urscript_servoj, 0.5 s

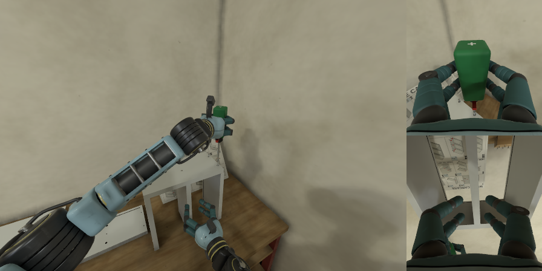R joints 3 23 -39 117 -46 -29 -23, 535 -52 185, 95 32 1, -32 95 7, 37, tips 18 -27 131, 19 27 131, -19 27 131, -19 -26 131. L joints 81 -1 -59 76 -156 49 -50, 645 -163 465, 81 -57 -15, -58 -82 -3, 34, tips 20 22 129, 19 -28 131, -19 -27 130, -19 23 130. Torso joints 749. Base. Head -10 24. Camera 144 -16 644, 90 -15 -41, -17 -99 0
servoj([0.0452, 0.4082, -0.6728, 2.0434, -0.8091, -0.5065, -0.3997]) # right
rq_move(170) # right
set_thumb([0.018, -0.027, 0.131]) # right
set_index([0.019, 0.027, 0.131]) # right
set_middle([-0.019, 0.027, 0.131]) # right
set_ring([-0.019, -0.026, 0.131]) # right
servoj([1.4128, -0.0089, -1.0268, 1.3251, -2.7205, 0.8583, -0.8755]) # left
rq_move(177) # left
set_thumb([0.020, 0.022, 0.129]) # left
set_index([0.019, -0.028, 0.131]) # left
set_middle([-0.019, -0.027, 0.130]) # left
set_ring([-0.019, 0.023, 0.130]) # left
set_torso([0.749])
set_base([0.000, 0.000, 0.0000])
set_head([-0.1670, 0.4156])

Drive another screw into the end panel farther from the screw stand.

servoj([0.0428, 0.4085, -0.6731, 2.0467, -0.8113, -0.5075, -0.4000]) # right
rq_move(168) # right
set_index([0.019, 0.028, 0.131]) # right
set_ring([-0.019, -0.027, 0.131]) # right
servoj([1.4589, -0.0157, -1.0066, 1.3059, -2.6525, 0.8971, -0.9056]) # left
rq_move(211) # left
set_thumb([0.019, -0.017, 0.105]) # left
set_index([0.018, 0.030, 0.084]) # left
set_middle([-0.020, 0.030, 0.083]) # left
set_ring([-0.020, -0.030, 0.086]) # left
